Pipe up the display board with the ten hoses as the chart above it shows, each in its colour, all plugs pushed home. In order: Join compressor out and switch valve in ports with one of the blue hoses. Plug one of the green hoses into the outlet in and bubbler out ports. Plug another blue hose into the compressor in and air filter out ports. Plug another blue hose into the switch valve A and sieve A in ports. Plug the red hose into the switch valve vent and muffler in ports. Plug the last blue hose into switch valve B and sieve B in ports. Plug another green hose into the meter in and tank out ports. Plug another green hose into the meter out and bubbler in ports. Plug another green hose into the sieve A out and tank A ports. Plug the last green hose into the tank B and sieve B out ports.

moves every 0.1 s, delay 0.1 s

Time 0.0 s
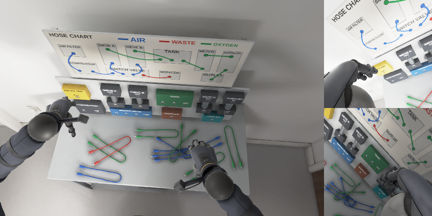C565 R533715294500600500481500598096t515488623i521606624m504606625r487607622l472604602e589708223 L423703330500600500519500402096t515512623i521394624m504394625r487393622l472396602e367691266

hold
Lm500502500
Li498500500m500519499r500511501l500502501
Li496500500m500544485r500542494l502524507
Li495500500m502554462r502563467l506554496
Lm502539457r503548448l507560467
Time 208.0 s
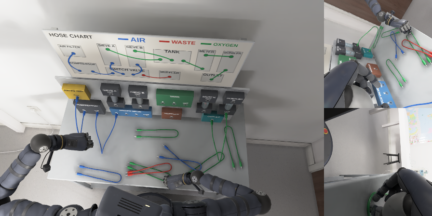C565 R515860301464581545421499438000t515536624i516557625m506544574r490540566l479539560e609778265 L415771328505591542401500511019t515477624i515429625m506457574r490460566l478461560e341757260

R522504498
R513504498t501499500
R507504499
hold
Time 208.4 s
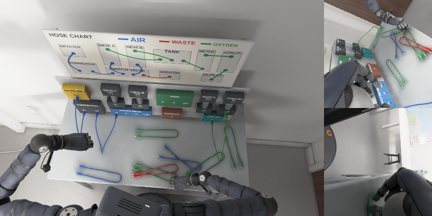C565 R523860300464581545421499438000t515536624i516558626m506544574r490540566l479539560e612772262 L415771328505591542401500511019t515477624i515429625m506457574r490460566l478461560e341757260

Rt501499500
R503503499t501494500i500501499
R504500499t501484500i500511499
R504495499t501483500i500513499
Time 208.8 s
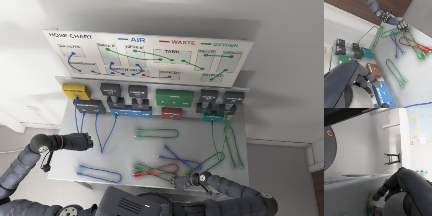C565 R524860300464582545421500438003t515534624i516559625m506544574r490540566l479539560e612772262 L415771328505591542401500511019t515477624i515429625m506457574r490460566l478461560e341757260

R502485500500500499500t501484500i499514500
R501477502t500489500i499510501
R500469510499501499500t499501501i499501501
R499463519498503499500t499505501i500497501
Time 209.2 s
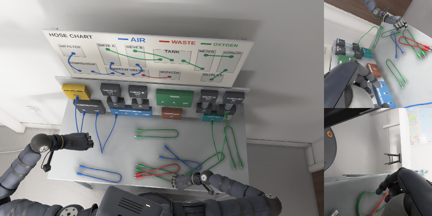C565 R525853300465582545421500439028t516516624i515574625m506544574r490540566l479539560e613767262 L416771328505591542401500511019t515477624i515429625m506457574r490460566l478461560e341757260

R498460529497504500500t499506500
R498457537496505500500
R498454541496507499500t500502500
R498451540496508499500
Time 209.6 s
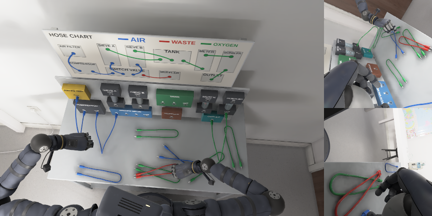C565 R524832316470585543416498445020t515523624i515571626m506544574r490540566l479539560e614761265 L416771328505591542401500511019t515477624i515429625m506457574r490460566l478461560e341757260

R499447536496508499500
R501444531497508499500
R502442526497508498500
R503441522497509498500
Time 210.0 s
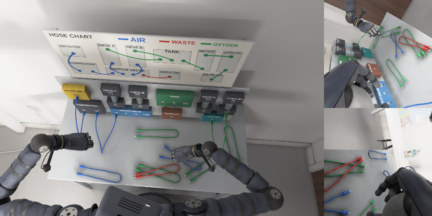C565 R524812328476588542411497455019t515523625i515571626m506544574r490540566l479539560e613760269 L415771328505591542401500511019t515477624i515429625m506457574r490460566l478461560e341757260

R504439516497510498500
R505439511498510498500
R505445507498510497500
R505453504498509498500e498492511
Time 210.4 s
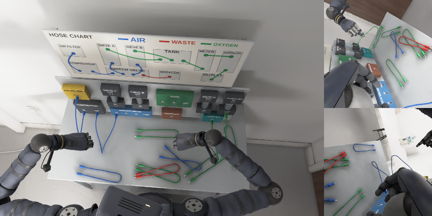C565 R527786335485590541405499468019t515523625i515571626m506544574r490540566l479539560e613758273 L416771328505591542401500511019t515477624i515429625m506457574r490460566l478461560e341757260

R503466502499506499500
R503478501500504499500
R501490500
hold
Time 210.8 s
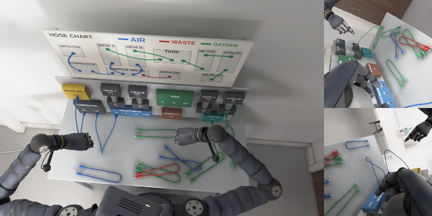C565 R528772335491591541403501476019t515523625i515571626m506544574r490540566l479539560e612756278 L416771328505591542401500511019t515477624i515429625m506457574r490460566l478461560e341757260

R500500500
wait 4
R501501499
hold
hold
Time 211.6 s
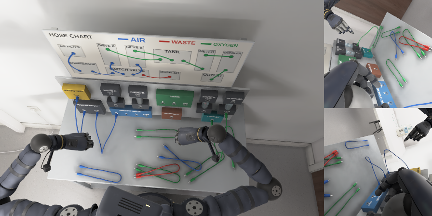C565 R528772335491591541403501476019t515523625i515571626m506544574r490540566l479539560e612755277 L416771328505591542401500511019t515477624i515429625m506457574r490460566l478461560e341757260

hold
R498507501501499500500t500504499i500495499
R497515502502497500500t501513497i501487497m500500498r500500498l500500498
R495527502505494501500t500505499i500494499m500500499r500500499l500500499
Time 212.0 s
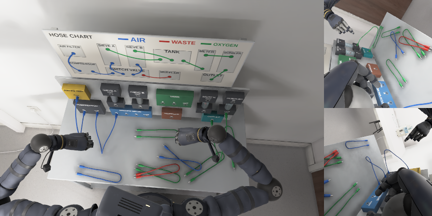C565 R528774335490590542403501476018t515524624i515570626m506544574r490540566l479539560e612756277 L416771328505591542401500511019t515477624i515429625m506457574r490460566l478461560e341757260

R493538503507491503500t501512497i502489497m500500498r500501498l500500498
R492549504509489504500t499495502i499506502m500500501r500500501l500500501
R491556506510488504500
R490559506510488505500
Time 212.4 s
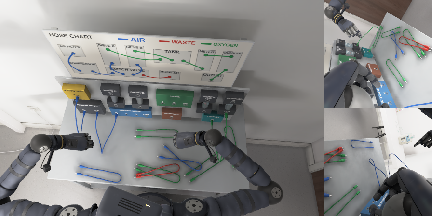C565 R524792337480585549408500462007t515532623i516563625m506543573r490540565l478539559e612760273 L416771328505591542401500511019t515477624i515429625m506457574r490460566l478461560e341757260

R490559507510487505500
R491558507510487505500e493525504
R490558506510487506500
R491559506510487507500
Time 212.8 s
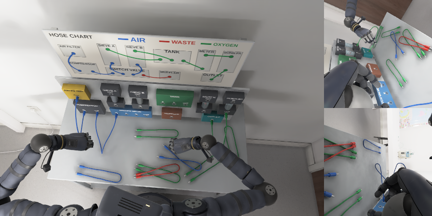C565 R520814340466576555415500447014t515527625i515567626m506544574r490540566l478539560e610768274 L416771328505591542401500511019t515477624i515429625m506457574r490460566l478461560e341757260

R491558507509488507500
R492552506508489506500
R492544505507490505500
R494531504505493504500
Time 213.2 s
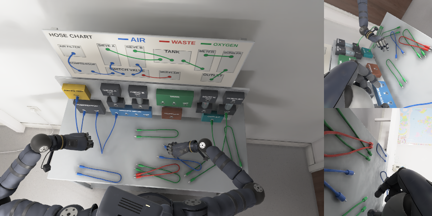C565 R515841343447563556427500431014t515527625i515567626m506544574r490540566l478539560e601789275 L416771328505591542401500511019t515477624i515429625m506457574r490460566l478461560e341757260

R497520503503496503500
R499510501
hold
hold
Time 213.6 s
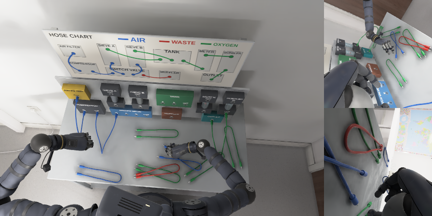C565 R513848344441559555431500428014t515527625i515567626m506544574r490540566l478539560e598793275 L416771328505591542401500511019t515477624i515429625m506457574r490460566l478461560e341757260

hold
hold
hold
R499505502500499500500
R497511503e495504506
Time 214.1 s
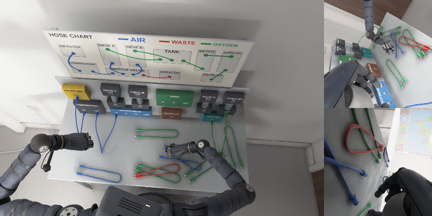C565 R514848344441559555431500428014t515527625i515567626m506544574r490540566l478539560e598793275 L416771328505591542401500511019t515477624i515429625m506457574r490460566l478461560e341757260

R495518504501498500500
R495522506501498500500
R496521504
R498517502500499499500
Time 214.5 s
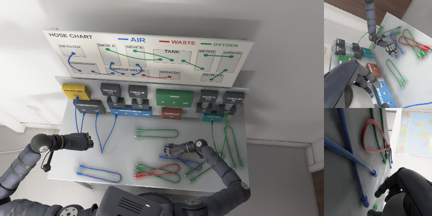C565 R511856347440559554433500426014t515527625i515567626m506544574r490540566l478539560e594797278 L416771328505591542401500511019t515477624i515429625m506457574r490460566l478461560e341757260

R499512500
R500507501
R500503500
hold
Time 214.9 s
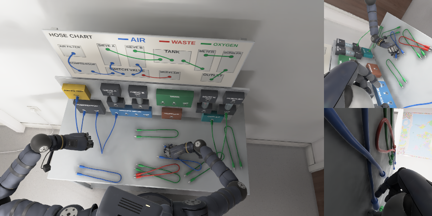C565 R511861347440559554434501425014t515527625i515567626m506544574r490540566l478539560e591800279 L416771328505591542401500511019t515477624i515429625m506457574r490460566l478461560e341757260

hold
R500501500500501500500t500506500i500494500
R499502500500501501500t500507500i500493500
Rt501507500i501492500
Rt500506499i501491499
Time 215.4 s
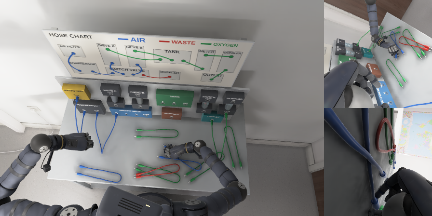C565 R511861347440558554433500426007t514532625i515563626m506544574r490540566l478539560e591800278 L416771328505591542401500511019t515477624i515429625m506457574r490460566l478461560e341757260

Rt500506499i501491499
Rt500501500i501493499
R501502500t502511496i503485495m500500499r500500499l501500499
R501501500t503523491i505475489m500500497r500500497l501500497
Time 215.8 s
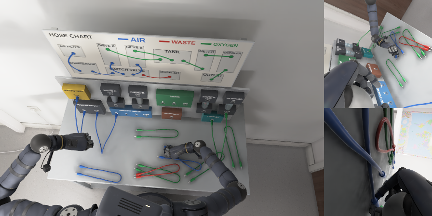C565 R511861347440558554433500426003t514534625i515560627m506544574r490540566l478539560e591800278 L415771328505591542401500511019t515477624i515429625m506457574r490460566l478461560e341757260

R501498500t504531485i507468483
R501494500m500500497r500500497l501500497
R500485500t503524490i505477489m500500497r500500497
R500477500t502514495i503485494m500500497l501501498
